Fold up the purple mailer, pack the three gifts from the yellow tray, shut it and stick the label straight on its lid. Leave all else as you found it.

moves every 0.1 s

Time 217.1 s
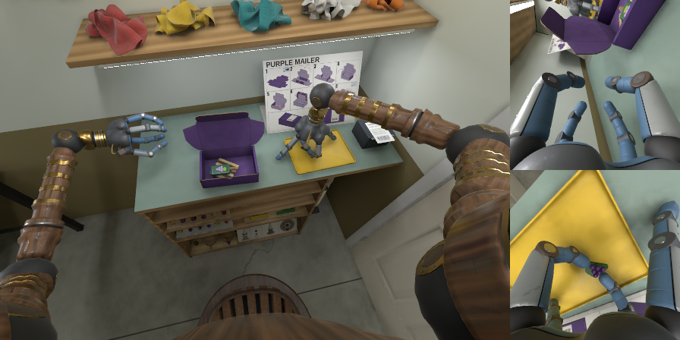C557 R558694404500600500462500592031t500474661i633500668m500525661r362500664e631602331 L412663398586531541524546414058t500539679i539500679m500462679r461500679e370644267 E493557

Rt500502502i512500490m500499502r493500494
Rt500503502i513500489m500497502r493500493
Rt500503501
Rt500499500m500499500r497500497
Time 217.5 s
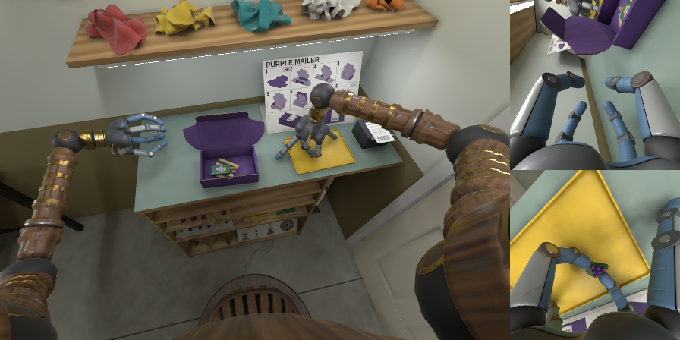C557 R558694404500600500462500592028t500476662i640500663m500524663r358500661e631602331 L412663398586532541524546414058t500539679i539500679m500462679r461500679e370644267 E493557

Rt500501498i503500497m500497497r499500499
Rt500502498i498500501r503500502
Ri496500503m500496498r505500504
Ri497500503m500497499r506500505
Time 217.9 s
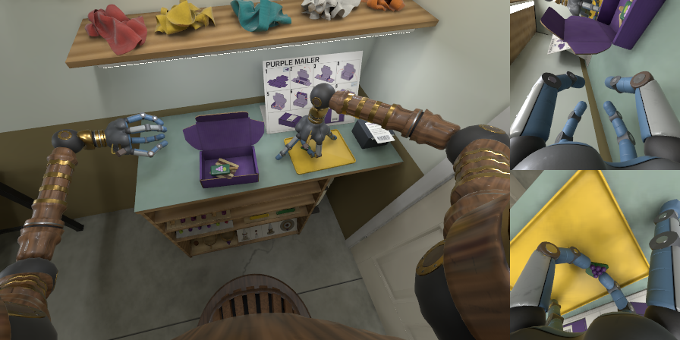C557 R559694404500600500462500592028t500476661i636500666m500524661r361500663e630602331 L412663398586532541524546414058t500539679i539500679m500462679r461500679e370644267 E493557

Ri498500502r506500504
hold
Ri497500502r506500505
R500501498i497500502r508500506
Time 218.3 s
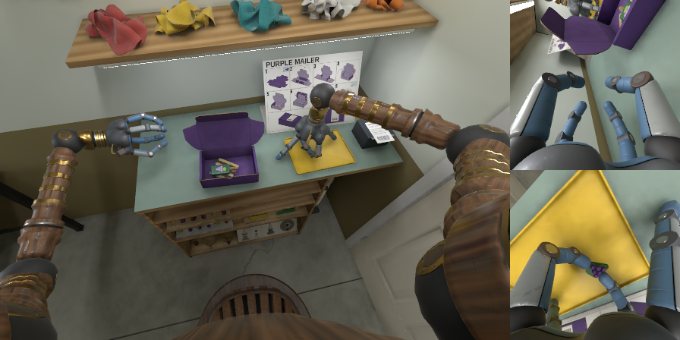C557 R559694404500600500462500592028t500476661i635500667m500523662r361500664e630602331 L412663398586532541524546414058t500539679i539500679m500462679r461500679e370644267 E493557

R500499499
R500496499
R500494499
R500492499i501500499
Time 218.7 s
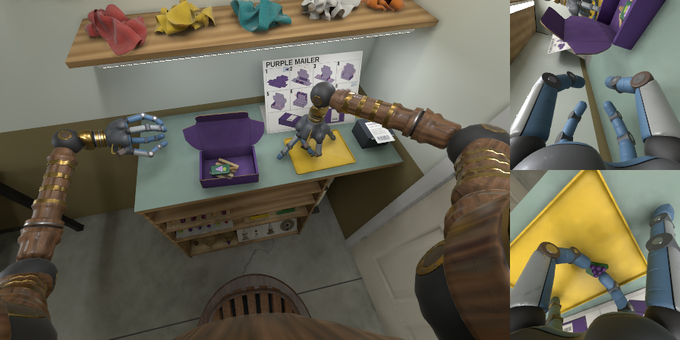C557 R558692404500600500462500592028t500476662i630500671m500523662r367500668e631601331 L412663398586532541524546414058t500539679i539500679m500462679r461500679e370644266 E493557

R501491499r504500502
R501491499r503500502
Rr503500502
R500498499r504500502
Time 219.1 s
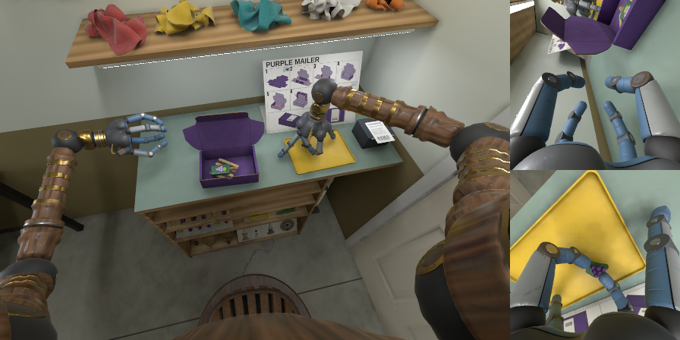C557 R559689404500600500462500592028t500476662i627500672m500523662r371500671e631600330 L412663398586532541524546414058t500539679i539500679m500462679r461500679e370644266 E493557

Rr502500501
Rr502500501
R499493496r503500501
R496475488500501500500e506489500
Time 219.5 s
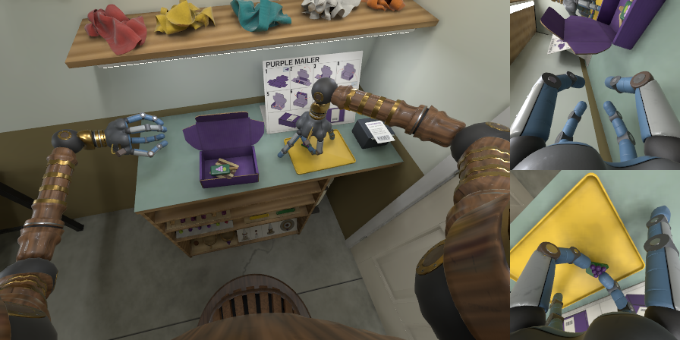C557 R558687402500600500462500593028t500476662i627500672m500523662r376500673e632600330 L412663398586532541524546414058t500539679i539500679m500462679r461500679e370644266 E493557

R491461479500502500500r503500501e509484499
R480465470501505501500m500496498r502500501e506489499
R470475464501507501500
R465482462501508500500
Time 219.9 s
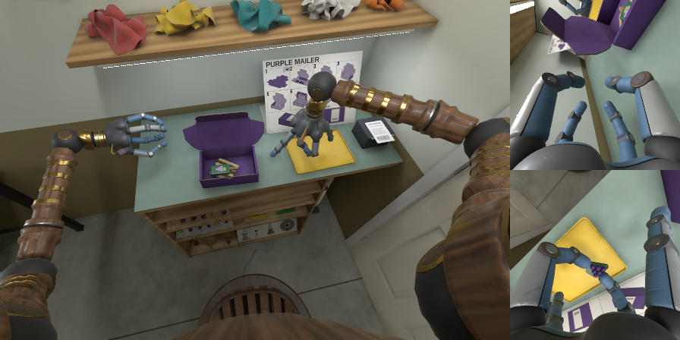C557 R548673390499600502470498595027t500476662i627500672m500523662r379500674e635595329 L412663398586531541524546414058t500539679i539500679m500462679r461500679e370644267 E493557

R462486465501508500500
R457489470500507501500e481505515
R453491476500506501500
R450494484500505500500
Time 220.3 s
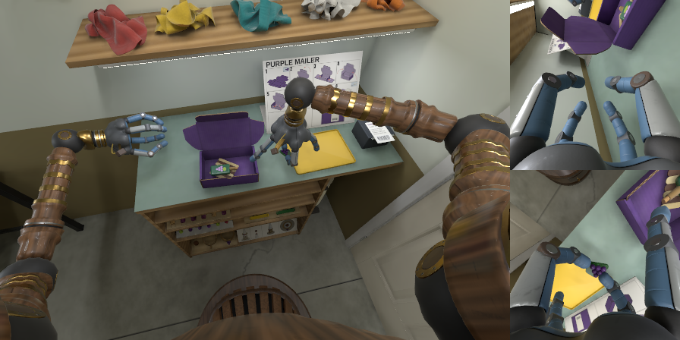C557 R529669378499600504480496598027t500476662i627500672m500523662r379500674e628597335 L412663398586532541524546414058t500539679i539500679m500462679r461500679e370644267 E493557

R448497490500504500500
R447499493499503500500e456505527
R447499495500503501500e454503525
R447499495500502501500e453503522
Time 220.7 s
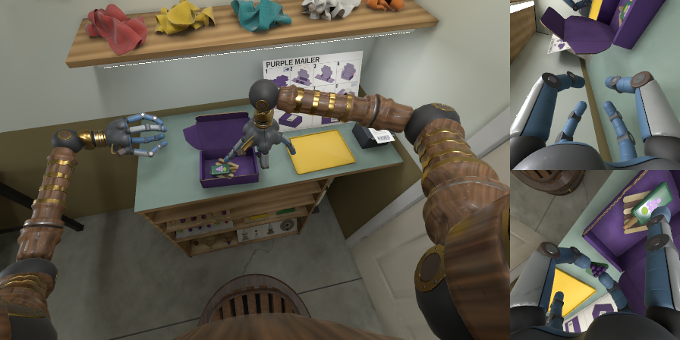C557 R505669375499600503486497599027t500476662i627500672m500523662r379500674e609600346 L412663398586532541524546414058t500539679i539500679m500462679r461500679e371644266 E493557

R448499494500502501500e452504519
R448501494e451504517
R451503495499500501500e453503514
R460502496
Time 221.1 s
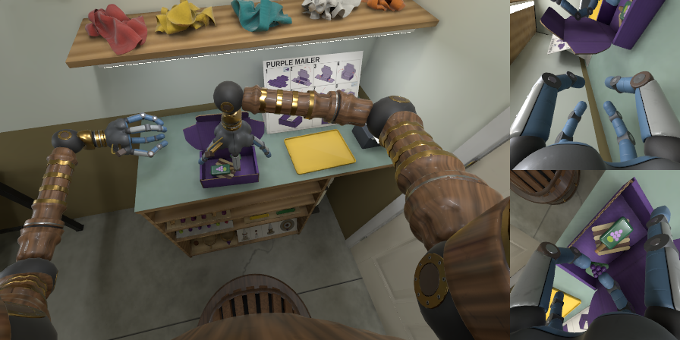C557 R483669374500600501487499599027t500476662i627500672m500523662r379500674e588601354 L413663398586531541524546414058t500539679i539500679m500462679r461500679e371644266 E493557

R472501497500500501500
R487500498
hold
R502499499
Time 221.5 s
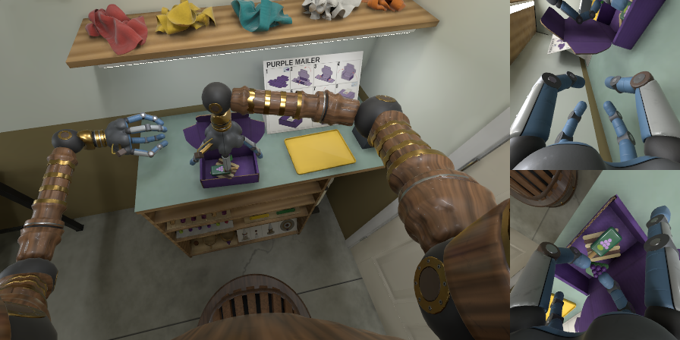C557 R477670373499600501487498599027t500476662i627500672m500523662r379500674e581602355 L413663398586531541524546414058t500539679i539500679m500462679r461500679e371644266 E493557

hold
R497500499500497500500
R486502498500486500500
R477506497500478500500
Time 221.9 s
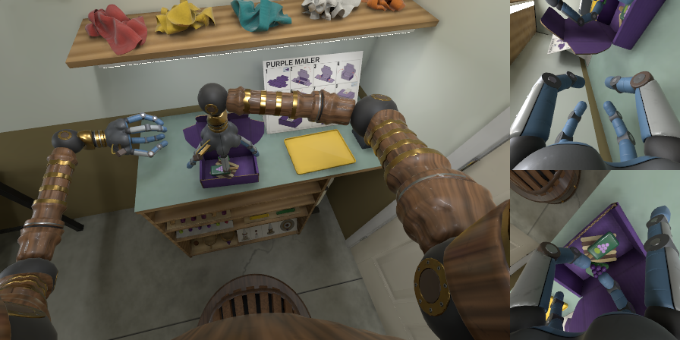C557 R473671373499600501473499596027t500476662i627500672m500523662r379500674e578601356 L412663398586531541524546414058t500539679i539500679m500462679r461500679e371644266 E493557

R475511496501477500500e474494506
R480516497501481500500
R491522498500490500500
R499525499
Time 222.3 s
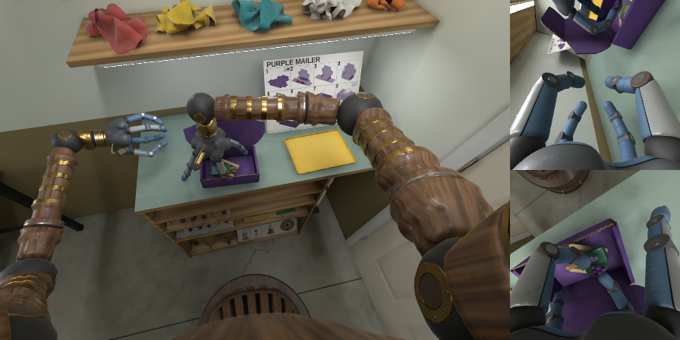C557 R466679372500600501453499588027t500476662i627500672m500523662r379500674e570601357 L413663398586531541524546414058t500539679i539500679m500462679r461500679e371644266 E493557

R502519499
R501512499
R501509499
R501510498500500500500
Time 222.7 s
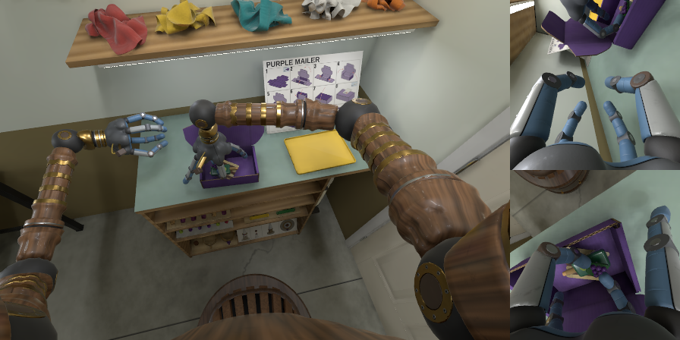C557 R466684373500600500453499588027t500477661i627500672m500524662r379500674e569604356 L413663398586531541524546414058t500539679i539500679m500462679r461500679e371644266 E493557

R501508498
hold
hold
R502503499t500501500m499496497
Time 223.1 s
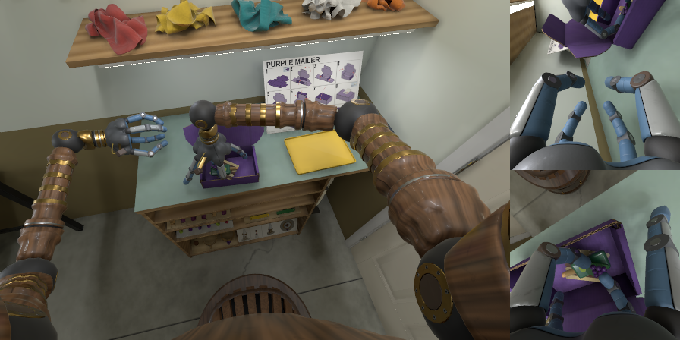C557 R466685373500600500452500588027t500477661i627500672m500524662r379500674e569605356 L413663398586531541524546414058t500539679i539500679m500462679r461500679e371644267 E493557

R502503501i502500499m499498499
Rt500499500i501500500m500501500
R502502500
R502501499t500497500m500502500
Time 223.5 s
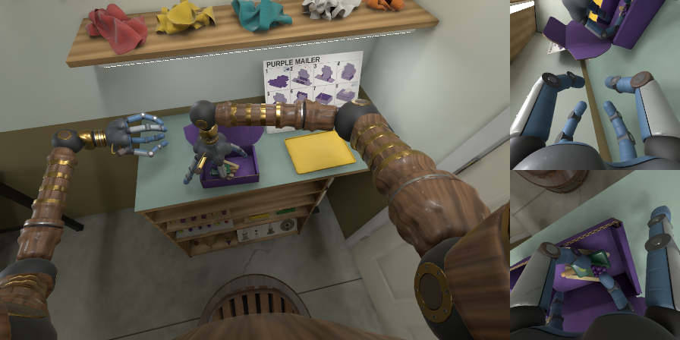C557 R466685373500600500452500588027t500477661i627500673m500524663r379500674e569605356 L413663398586531541524546414058t500539679i539500679m500462679r461500679e371644267 E493557

R502498499t500496500m500503500
R502494499t500494501i502500499m500506500r498500499e500495502
R501488499t500493501m499507500
R501482499m499506500
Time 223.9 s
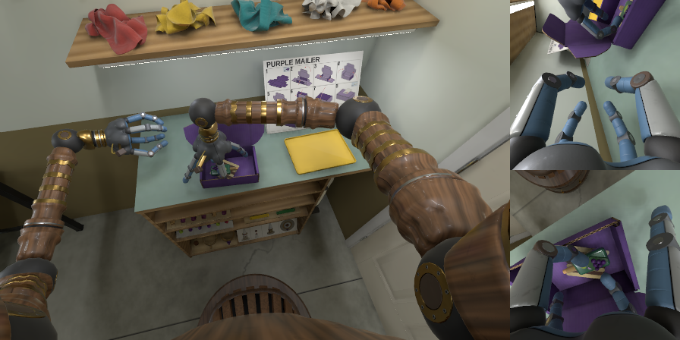C557 R466682373499600501452499588039t500471661i628500672m500529662r378500674e569603356 L413663398586531541524546414058t500539679i539500679m500462679r461500679e371644266 E493557

R502476498t500497500m499505500
R505464493503497500500t500501500m500502500e505482506
R508454486507493500500i506500496m500499500r492500496e511476507
R514452479510488500500t500501501i510500493r485500491e516472507
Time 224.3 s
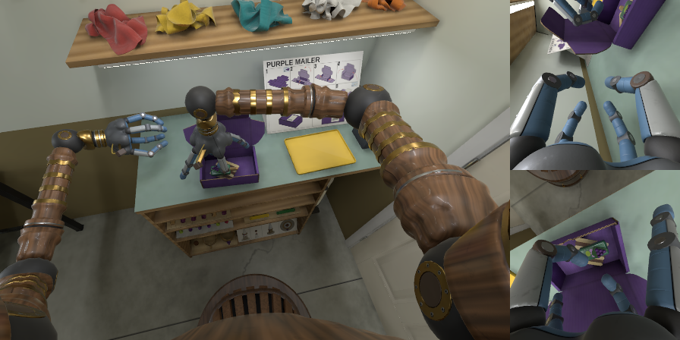C557 R468665369498600508446492584041t500471661i631500670m500531662r373500671e573596358 L413663398586531541524546414058t500539679i539500679m500462679r461500679e371644266 E493557

R518458475511484500500i513500490m500498501r484500489e519474505
R514475483507488500500t500499501i510500492r488500491e512485502
R506492494502496499500i508500493r491500492e502495501
Rr494500495e497499501
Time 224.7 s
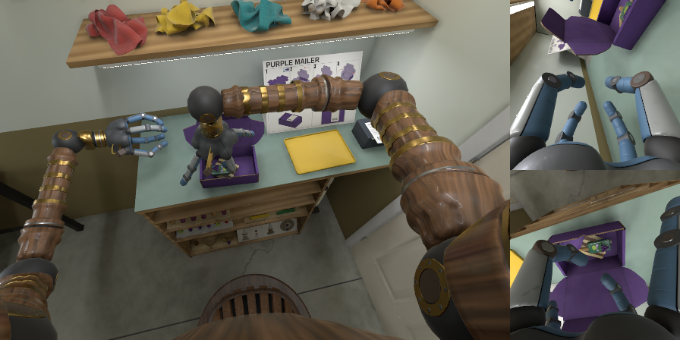C557 R472656364497598517436485575040t500470663i642500661m500530663r357500660e578589360 L412663398586531541524546414058t500539679i539500679m500462679r461500679e371644267 E493557

Ri504500496
Ri505500496r498500498
hold
Rr499500499
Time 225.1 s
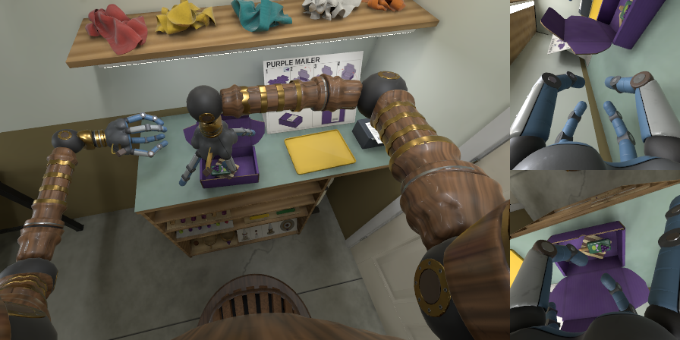C557 R472656364498599517436486575040t500470663i645500658m500530663r355500658e578588360 L413663398586531541524546414058t500539679i539500679m500462679r461500679e371644266 E493557

hold
R501499499
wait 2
Rm500501500
Rt500490507i495500504m500510507r505500504
Rt500469517i484500512m500534517r516500512
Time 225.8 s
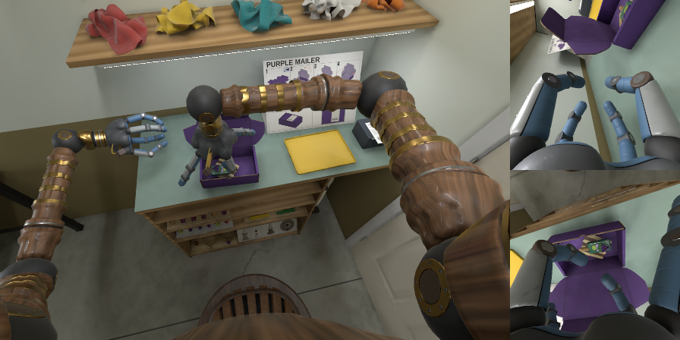C557 R472656364498599517436486575045t500468664i645500658m500532665r355500658e578588360 L413663398586531541524546414058t500539679i539500679m500462679r461500679e371644266 E493557

Rt500442518i472500518m500554517r528500518
Rt500436509i470500517m500565508r530500517
Rt500458500m500547500r522500511
Rt500477496i489500504m500527496
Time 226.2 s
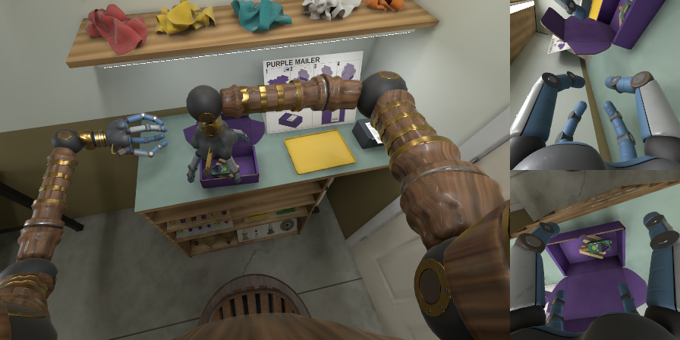C557 R472656364498599517436486575181t500399682i614500678m500600681r386500677e578588360 L413663398586531541524546414058t500539679i539500679m500462679r461500679e371644266 E493557

hold
hold
R503496499501498500500t500506499i497500500m500498499r503500500
R505492500502497500500t500513500i492500500m500492500r509500500
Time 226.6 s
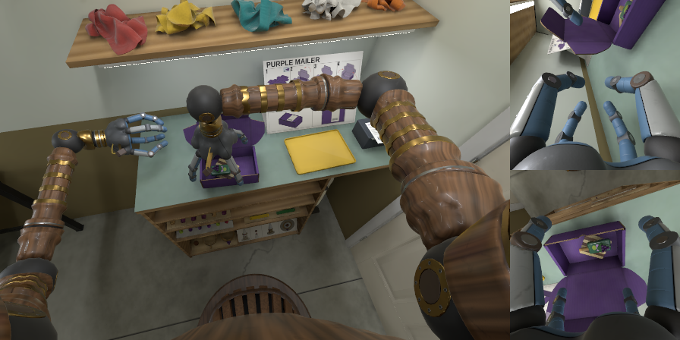C557 R473656364498599517435486574195t500392679i609500679m500608679r391500679e578588360 L413663398586531541524546414058t500539679i539500679m500462679r461500679e371644266 E493557

R505490500502496500500i488500500m500488500r511500500
R505490500502496500500t500508500i488500500m500488500r511500500
R505491500502497499500t500505500i488500500m500489500r511500500
R505491500502497499500t500504500i488500500m500489500r511500500
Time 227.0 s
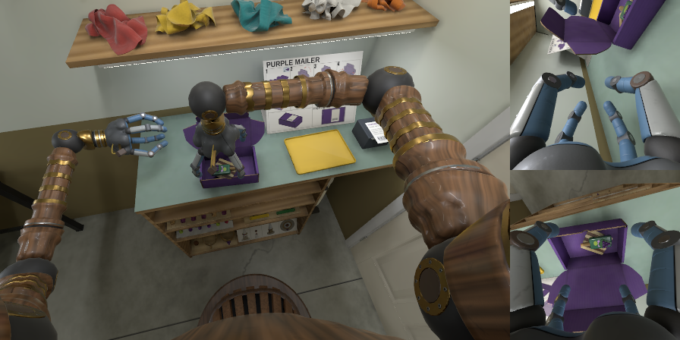C557 R474652365497598520431484570168t500406679i594500679m500594679r405500679e580585360 L413663398586531541524546414058t500539679i539500679m500462679r461500679e371644266 E493557

R504490500502496499500t500504500i488500500m500488500r511500500
R505490500502496500500t500506500i488500500m500488500r511500500
R505491501502497500500t500507500i488500500m500488500r511500500
R505491501502497500500t500508500i488500500m500488500r511500500
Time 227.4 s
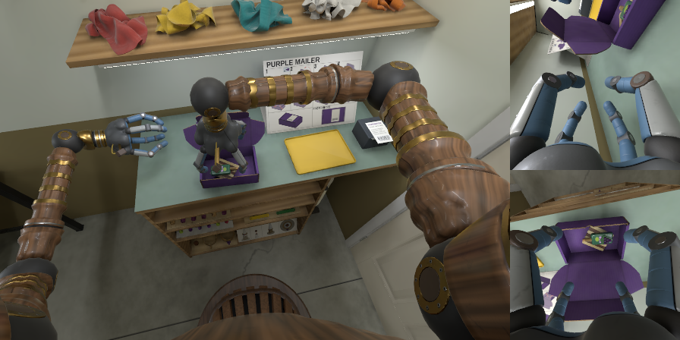C557 R476648365497597523427482566147t500413679i579500679m500579679r419500679e582582361 L413663398586531541524546414058t500539679i539500679m500462679r461500679e371644266 E493557

R504491501502497499500t500509500i488500500m500488500r511500500e502489502
R504491502502498499500t500509500i488500500m500488500r511500500
R503491502502498500500t500509500i488500500m500488500r512500500
R503490502501498500500t500509500i488500500m500488500r512500500
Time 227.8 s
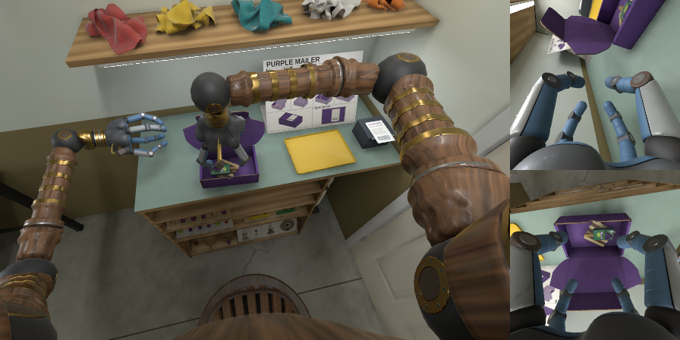C557 R477644367496597526424481562121t500424679i565500679m500565679r432500679e583578361 L413663398586531541524546414058t500539679i539500679m500462679r461500679e371644266 E493557

R504490503501498500500t500509500i488500500m500488500r512500500
R504491503t500511500i488500500m500488500r513500500
R503492503501499500500t500512500i488500500m500488500r513500500
R503491504t500512500i488500500m500488500r513500500
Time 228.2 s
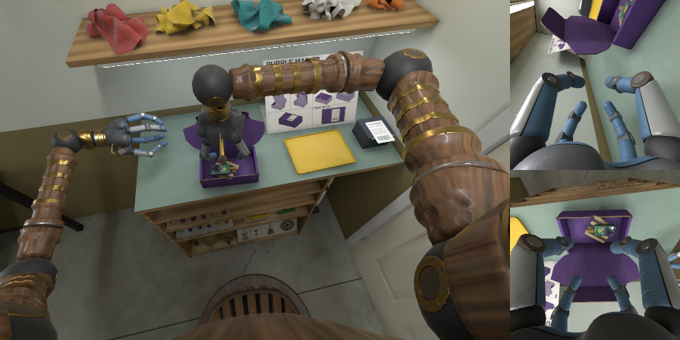C557 R478640368496596527423480560093t500437679i550500679m500550679r448500679e584576361 L413662398586531541524546414058t500539679i539500679m500462679r461500679e371644266 E493557

R503491504501499500500t500513500i488500500m500488500r513500500
R503491504501499500500t500513500i488500500m500487500r513500500
R503492504501499500500t500513500i489500500m500489500r513500500
R503492504t500513500i494500500m500494500r507500500
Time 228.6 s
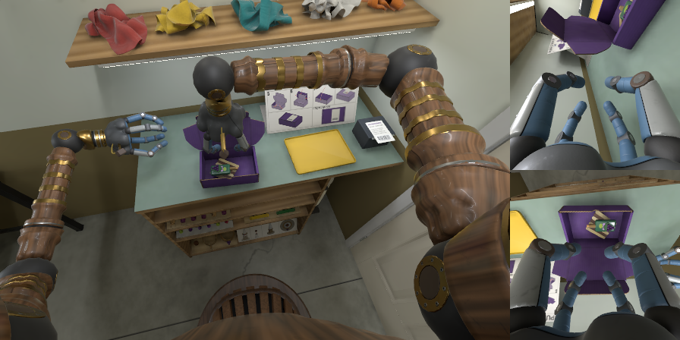C557 R479637371496596528422479559062t500454679i536500679m500536679r463500680e586574361 L413663398586531541524546414058t500539679i539500679m500462679r461500679e371644266 E493557

R502491505501500500500t500513499i496500499m500496499r505500499
R502491505t500503499i494500498m500494498r507500498
R502492504501500500500t500510495i481500492m500481492r519500492
R503492504t500504500i500500501m500500501r501500500
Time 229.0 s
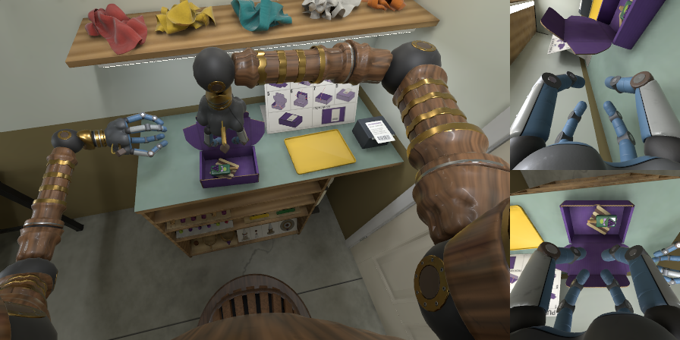C557 R480633373496596529422479558042t500465677i527500677m500527677r473500677e586572361 L413663398586531541524546414058t500539679i539500679m500462679r461500679e371644266 E493557

R503492505t500507498i494500497m500494497r506500497
R502492506t500496503i509500504m500509504r490500504e500494500
R502492506501499500500t500498501i504500501m500504501r496500501e500493500
R502492505t500499502i507500503m500507503r493500503e500495500
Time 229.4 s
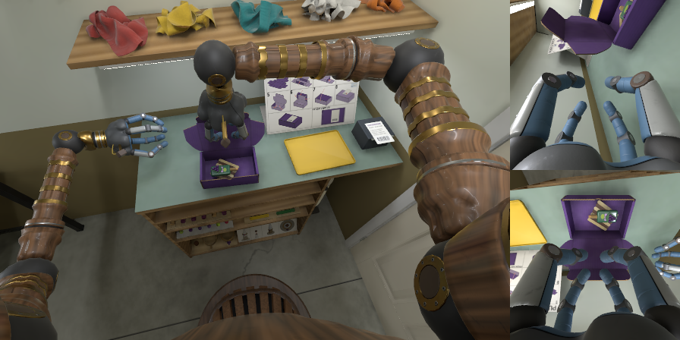C557 R480631376496595530421479558042t500467678i528500678m500528678r472500678e587570361 L413664398586531541524546415058t500539679i539500679m500462679r461500679e371644266 E493557

R502493505e500496501
R502492506 Le499502503
R502492505
R502491506501501500500
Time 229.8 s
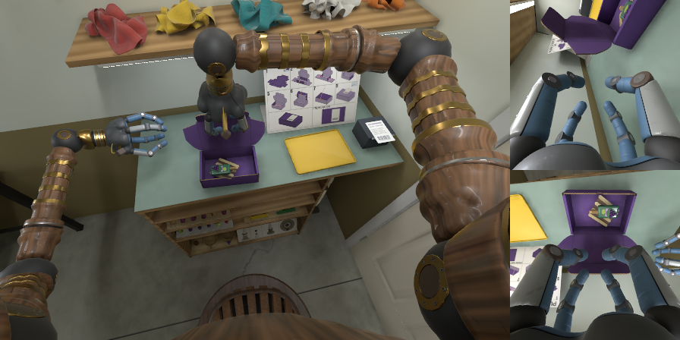C557 R480627379496595530421478557043t500468679i532500679m500531679r469500679e587566361 L412663398586531541524546415058t500539679i539500679m500462679r462500679e371644266 E493557

R502494505
R502493506
R502493506
R501494507
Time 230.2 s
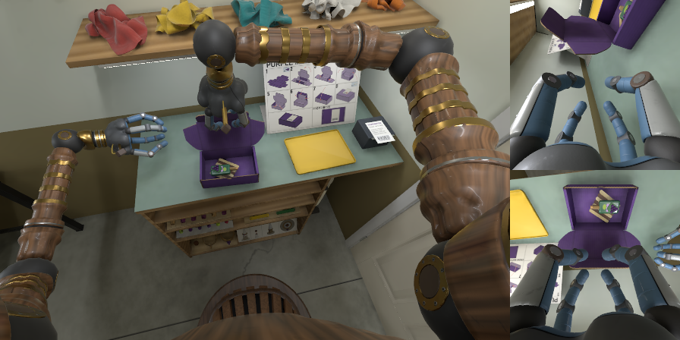C557 R481624382496595530421478558043t500468679i532500679m500531679r469500679e587565361 L413663398586531541524546414058t500539679i539500679m500462679r461500679e371644266 E493557

R501495507
R501496507501499500500
R501497508
R500498509
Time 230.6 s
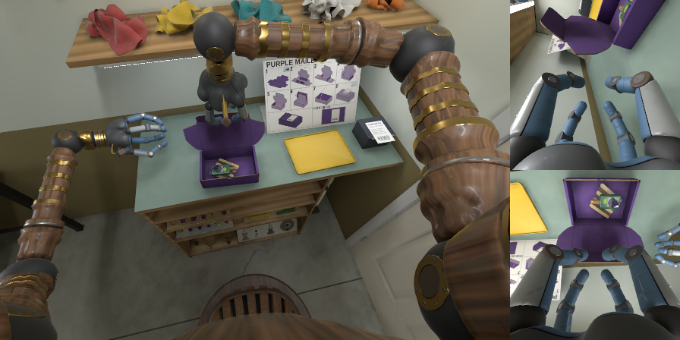C557 R481623386496595531421478557043t500468679i532500679m500531679r469500679e587564361 L413663398586531541524546414058t500539679i539500679m500462679r461500679e371644266 E493557

R500499509
R500500507
R501499504
R501499500
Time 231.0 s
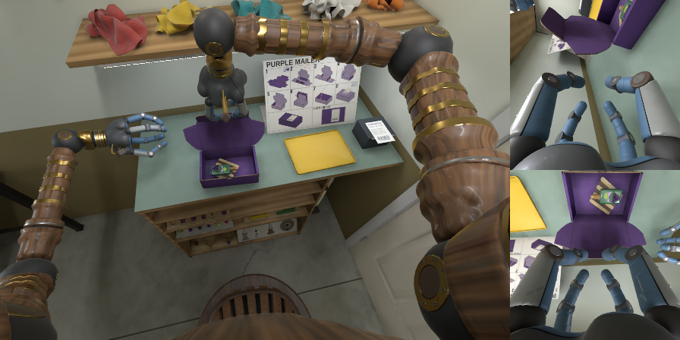C557 R480623389496595531421478557043t500468679i532500679m500531679r469500679e587565361 L413663398586531541524546414058t500539679i539500679m500462679r461500679e371644266 E493557

hold
hold
R501509503502500501500
R500520508
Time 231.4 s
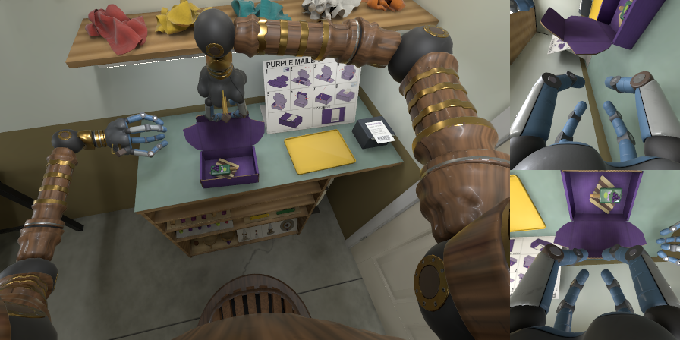C557 R480624390495595532421477557043t500468679i532500679m500531679r469500679e587566361 L413663398586531541524546414058t500539679i539500679m500462679r461500679e371644266 E493557

R500527512498501500500
R499530515494500499500t500503500i497500500m500497500r503500500e492515501
R499533515492500499500t500505500i495500500m500495500r505500500e490515501
R500532514491500499500t500505500i495500500m500495500r505500500
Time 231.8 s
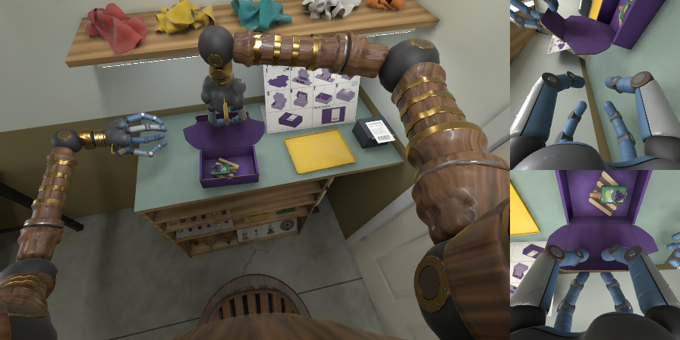C557 R479637396497597525421482559039t500471679i530500679m500529679r471500679e584572361 L413662398586532541524546414058t500539679i539500679m500462679r461500679e371644266 E493557

R501533509490500499500t500505500i495500500m500494500r506500500
R501532503489500499500t500505500i495500500m500494500r506500500
R501520500493500500500t500505500i495500500m500494500r506500500
Rt500505500i494500500m500494500r506500500
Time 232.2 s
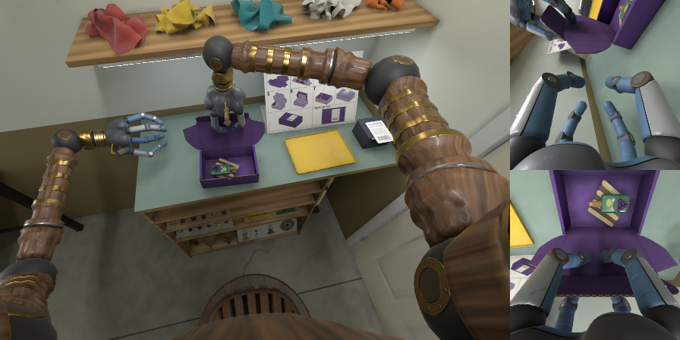C557 R479650398498599510421493561026t500477679i524500679m500523679r477500679e580580361 L413663398586532541524546414058t500539679i539500679m500462679r461500679e371644266 E493557

Rt500505500i494500500m500494500r506500500
Rt500505500i494500500m500494500r506500500
R501499499t500505499i494500499m500494499r506500499
Rt500505499i494500499m500493499r507500499
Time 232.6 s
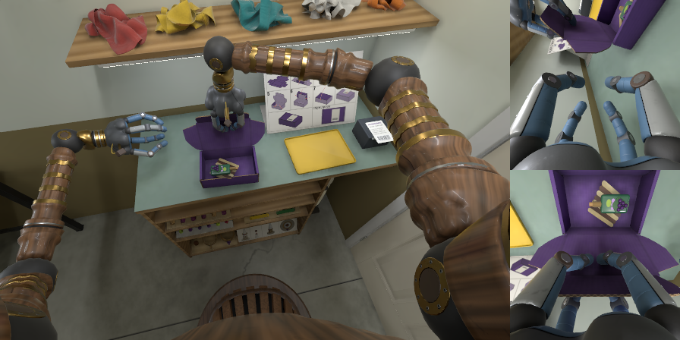C557 R479650398498599510421492561013t500484679i517500679m500516680r484500680e581580361 L413662398586531541524546414058t500539679i539500679m500462679r461500679e371644266 E493557

Rt500505500i494500499m500494499r506500499
Rt500504498i493500496m500493496r507500496 L502498499501500500500
R502499496t500514491i478500486m501477485r523499485 L506496499504502501500
R502499492t500523482i466501473m501464471r536499471 L511495500508503502500
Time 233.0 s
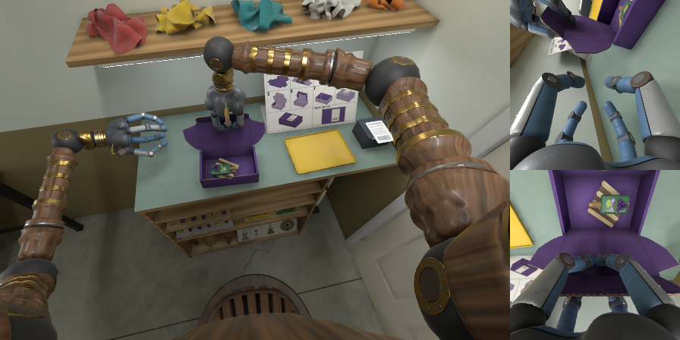C557 R479650398498599510421492561006t500487678i513499678m499512679r487501679e581580361 L413662398586531541523548415058t500539679i539500679m500462679r461500679e371645266 E493557

R502498491t500526481i463502470m501462468r539499468 L513494500510503502500
R503498492t500524482i465503471m501463469r537499469e500499500 L513493500510503501500
R502499491i466503473m501464471e501497500 L513493500509504501500
R502499492r536498471 L512494501509504502500
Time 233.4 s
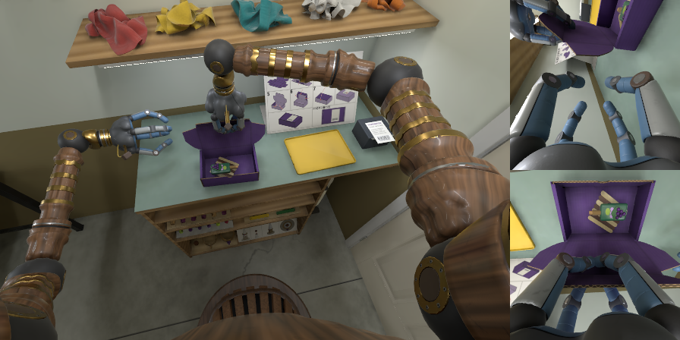C557 R479650394498599510421492561002t500489676i511498676m499511677r489501677e582580361 L419660399588527540517561422058t500539679i539500679m500462679r461500679e374647267 E493557

R502499495i466503473 L507496500
R501499497 L503498499502500500500
hold
hold
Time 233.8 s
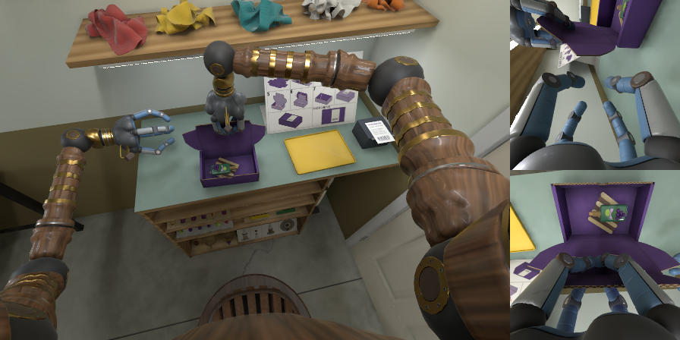C557 R479650393498599510421492561002t500489676i511498676m500511677r489501677e582580361 L420659399588526540515565425058t500539679i539500679m500462679r461500679e375647267 E493557

Ri466504473
hold
L502499499
hold
L502499499
Ri467505473r536497471
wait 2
R501500499t500521485i470506476m501467474r533497474 L511498499
R501501499500499500500t500519487i472506479m501469477r531496477 L522498499501500500500e505503501
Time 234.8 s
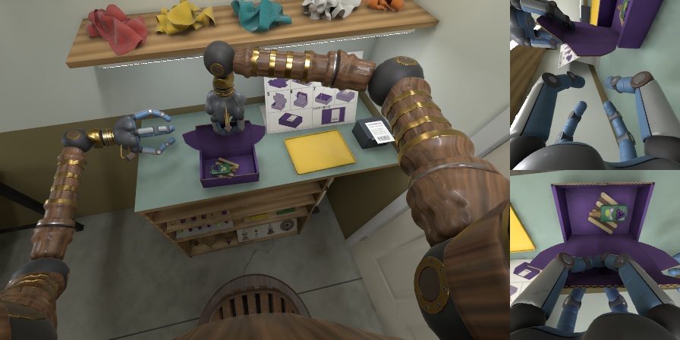C557 R480651393498599510421492561002t500489676i511498676m500511677r489501677e582580361 L422659399588526540515565425058t500539679i539500679m500462679r461500679e376648267 E493557

R502505499t500518488i474507481m501471479r529496479 L526499500502500501500e506505501
R502508499t500517488i475507482m501472480r528496480 L524498500502500501500e507506501
R502508498t500517489i476507483m501473481r527496481 L525498500e509506501
R502508499t500516489i475501482r527499481 L524499498501500500500e509506500
